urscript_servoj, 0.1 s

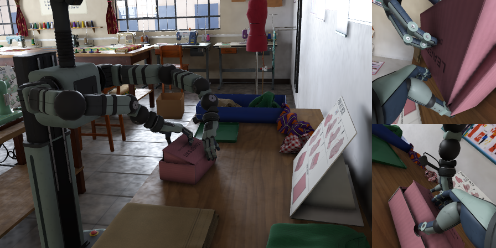R joints 96 33 76 113 32 34 -52, 524 10 94, 20 26 -94, 84 45 31, 56, tips 12 5 104, 17 74 105, 3 74 105, -11 72 102. L joints 92 17 79 55 43 -24 -137, 643 42 59, 33 0 -94, 0 100 0, 81, tips 12 11 103, 18 -89 104, 3 -90 106, -11 -90 102. Torso joints 652. Base. Camera 1052 -1193 577, -37 88 -29, 93 37 -4
servoj([1.6767, 0.5711, 1.3296, 1.9714, 0.5665, 0.6008, -0.9062]) # right
rq_move(78) # right
set_thumb([0.012, 0.005, 0.104]) # right
set_index([0.017, 0.074, 0.105]) # right
set_middle([0.003, 0.074, 0.105]) # right
set_ring([-0.011, 0.072, 0.102]) # right
servoj([1.6101, 0.2995, 1.3794, 0.9632, 0.7544, -0.4160, -2.3975]) # left
rq_move(0) # left
set_thumb([0.012, 0.011, 0.103]) # left
set_index([0.018, -0.089, 0.104]) # left
set_middle([0.003, -0.090, 0.106]) # left
set_ring([-0.011, -0.090, 0.102]) # left
set_torso([0.652])
set_base([0.000, 0.000, 0.0000])

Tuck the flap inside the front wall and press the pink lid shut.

servoj([1.7593, 0.4370, 1.3581, 1.7955, 0.8507, 0.3262, -0.7207]) # right
rq_move(129) # right
set_thumb([0.012, 0.014, 0.104]) # right
set_index([0.017, 0.070, 0.105]) # right
set_middle([0.003, 0.070, 0.105]) # right
set_ring([-0.011, 0.069, 0.102]) # right
servoj([1.6109, 0.2959, 1.3756, 0.9587, 0.7568, -0.4214, -2.4016]) # left
rq_move(2) # left
set_thumb([0.013, 0.010, 0.104]) # left
set_index([0.020, -0.089, 0.104]) # left
set_middle([0.003, -0.089, 0.105]) # left
set_ring([-0.010, -0.090, 0.102]) # left
set_base([0.000, 0.000, 0.0004])
